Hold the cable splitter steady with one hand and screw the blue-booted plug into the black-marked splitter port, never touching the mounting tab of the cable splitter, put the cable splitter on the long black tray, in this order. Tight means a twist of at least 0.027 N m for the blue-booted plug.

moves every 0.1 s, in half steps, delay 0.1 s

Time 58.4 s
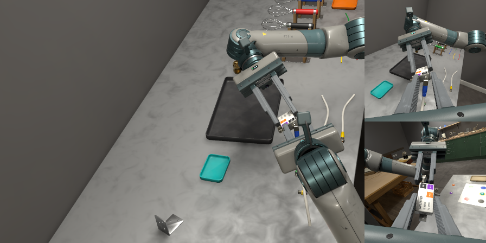C540 R534694469531529409411541483039e599685535 L536689458499538593596473512028e578724353

L504496499
R504500509 L503490483
R506500519 L503482465e505494487
R508490537504506499500 L503480454
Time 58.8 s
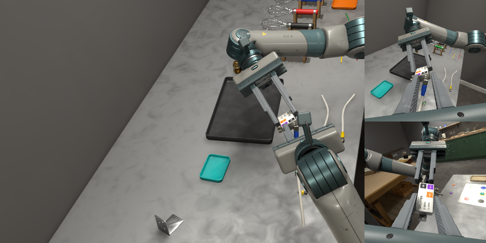C540 R534694469531529409411541483039e599684535 L536688456499538593596473512028e578724353

R507474554510512498500 L505482458
R502454577518520498500 L504488472
R496440597524528499500
R493432610530534498500 L503496497
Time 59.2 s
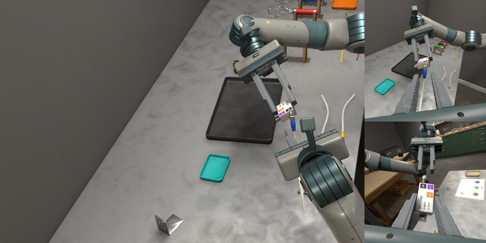C540 R534690478524535410410543493039e601685543 L536685450499538593596473512028e580722349

R491430614530538498500
R494432616530540498500
R494436616528540498500
R494440616528540498500
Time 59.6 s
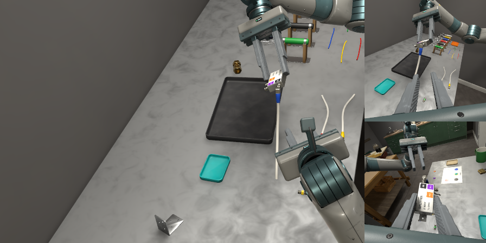C540 R532679497505551414412543520039e606679559 L536685450499538593596473512028e580722349

R494446618526542499500
R494450618526542499500
R494454618525544501500
R494460616525544501500
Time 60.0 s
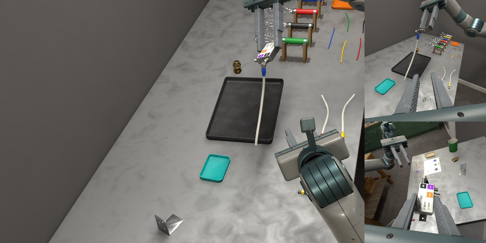C540 R531671516487564424420539547039e613671573 L536685450499538593596473512028e580722349

R494466616523544503500
R493472614521546504500e539470551
R495480613521546504500e541480547
R495486613520546506500
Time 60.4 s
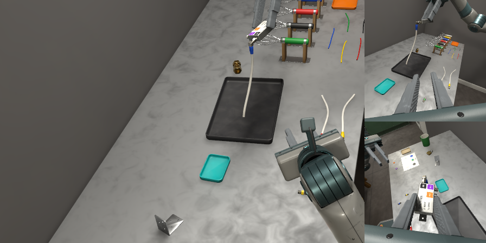C540 R529666535468573439435530570039e620664584 L536685450499538593596473512028e580722349

R495492611518546506500
R497500611518546508500
R497506609516548509500
R496516607517548511500
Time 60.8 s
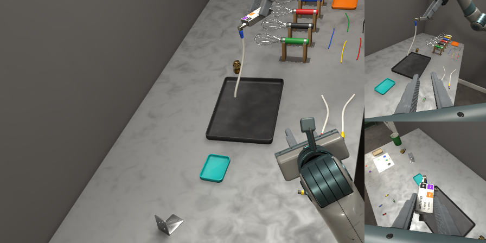C540 R528665553452577458455520587039e628662591 L536685450499538593596473512028e580722349

R496526605515548511500
R497534603515546513500
R499542600513546514500
R498550598514546516500
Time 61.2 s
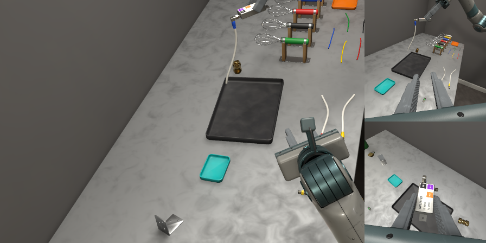C540 R527670571438576480480509597039e637665598 L536685450499538593596473512028e580722349

R500560594512546516500
R500568588512542516500
R501576573510536516500
R501578543506524511500
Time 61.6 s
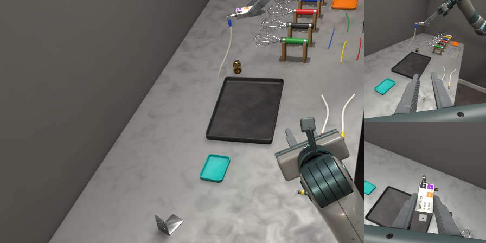C540 R526680586430571502505502600039e645672603 L536685450499538593596473512028e580722349

R501576512
R498566482
R496552460
R495540436
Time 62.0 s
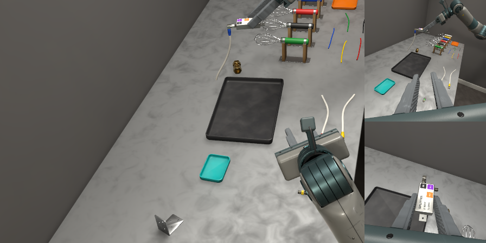C540 R525692588428569509513500599039e649680604 L536685450499538593596473512028e580722349

R492530412500500502500
R490530396
R488530386
R487536382500500500500
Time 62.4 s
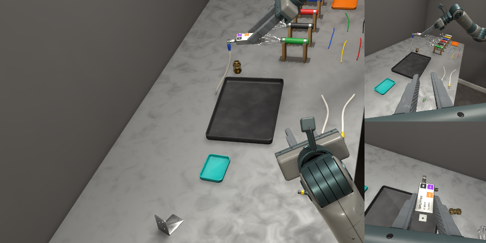C540 R524698574427568509513500599039e645685600 L536685450499538593596473512028e580722349

R487548382
R488562386
R487574392
R489590402
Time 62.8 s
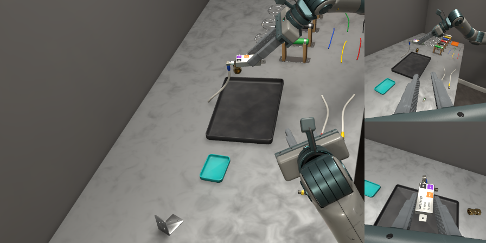C540 R521707555427568510513500599039e637691593 L536685450499538593596473512028e580722349

R492602412
R494616424
R497622437
R498626451
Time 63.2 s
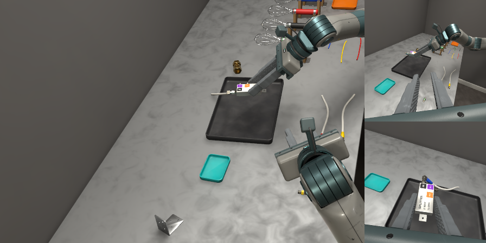C540 R519724541428568510513500599039e633701584 L536685450499538593596473512028e579722349

R498622464
R501608477
R501590485
R503562493
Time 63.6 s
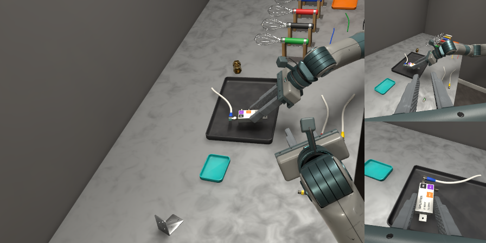C540 R518744535428568509513500599039e634713578 L536685450499538593596473512028e579722349

R503538497
R504520501
R504512501
hold
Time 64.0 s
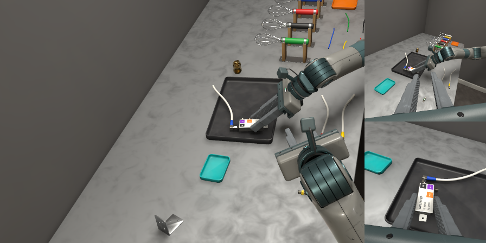C540 R518751534427568509513500599039e636717575 L536685450499538593596473512028e579722349

R502502502
hold
hold
R502500502500500500519
hold
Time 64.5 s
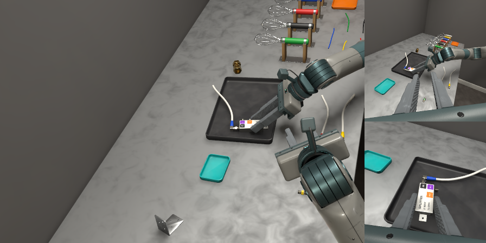C540 R518752534427568510513500599039e637718575 L536685450499538593596473512028e579722349

hold
hold
R502494500
R502484500
R504472499e491482506
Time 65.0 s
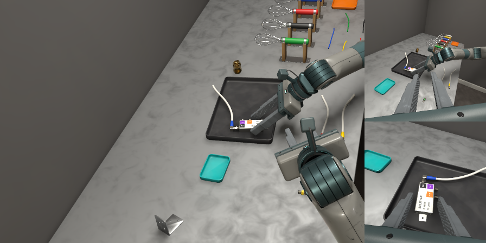C540 R518752534427568510513500599058e637718575 L536685450499538593596473512028e579722349

R516452499
R530434498
R540418496
R544410495
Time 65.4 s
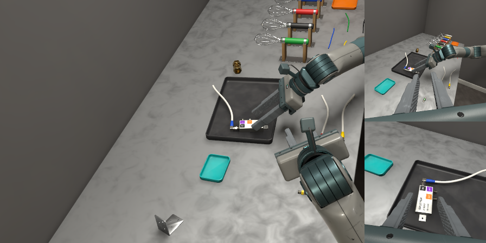C540 R520746534427568510513500599058e636715577 L536685450499538593596473512028e580722349

R544414495
R538422496
R530440498
R522456499
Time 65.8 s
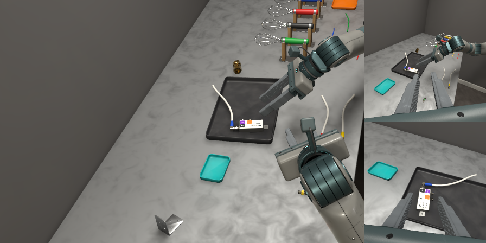C540 R526732533427568510513500599058e636710581 L536685450499538593596473512028e580722349

R514474499
R508486500
hold
hold
